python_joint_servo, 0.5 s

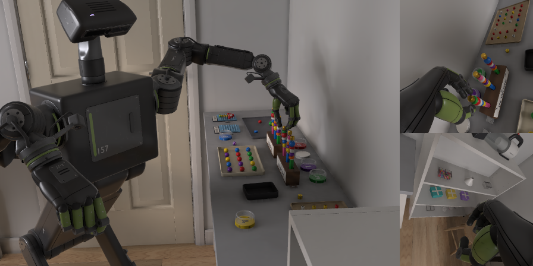R joints 80 80 -55 132 81 -82 43, 388 -284 240, 1 1 -100, 99 16 1, 13, tips 17 27 106, 18 67 107, 7 44 74, -10 40 66, -21 39 60. L joints 69 132 -81 103 123 -48 -36, 205 615 163, -1 0 -100, -100 -4 1, 19, tips 15 -30 125, 24 -64 125, 6 -64 125, -10 -40 66, -22 -40 59. Torso joints 373. Base. Camera 1013 -620 660, -66 67 -34, 72 69 -4
right.servo_j([1.402, 1.397, -0.964, 2.303, 1.409, -1.431, 0.743])
right.gripper.move(0.013)
right.move_thumb(0.017, 0.027, 0.106)
right.move_index(0.018, 0.067, 0.107)
right.move_middle(0.007, 0.044, 0.074)
right.move_ring(-0.010, 0.040, 0.066)
right.move_little(-0.021, 0.039, 0.060)
left.servo_j([1.200, 2.299, -1.412, 1.796, 2.147, -0.846, -0.630])
left.gripper.move(0.019)
left.move_thumb(0.015, -0.030, 0.125)
left.move_index(0.024, -0.064, 0.125)
left.move_middle(0.006, -0.064, 0.125)
left.move_ring(-0.010, -0.040, 0.066)
left.move_little(-0.022, -0.040, 0.059)
torso.move(0.373)
base.move(0.000, 0.000, 0.000)

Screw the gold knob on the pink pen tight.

right.servo_j([1.401, 1.398, -0.964, 2.303, 1.409, -1.430, 0.743])
right.move_ring(-0.010, 0.041, 0.065)
left.servo_j([0.638, 2.455, -1.301, 2.045, 1.751, -0.330, 0.450])
left.move_index(0.024, -0.063, 0.125)
left.move_middle(0.006, -0.063, 0.125)
left.move_little(-0.021, -0.039, 0.059)
